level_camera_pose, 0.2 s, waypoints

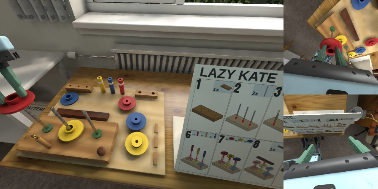R 409 66 99, 0 100 0, 100 0 5, 110. L -315 211 200, 18 95 -27, 83 0 55, 29. Base. Head -3 46. Camera 409, 0 72 69, 100 0 0
R602517275500600500600500505110 L421553300518595473583500555029 B500500500 E500500

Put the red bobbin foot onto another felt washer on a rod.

L421555300518594472583500555022
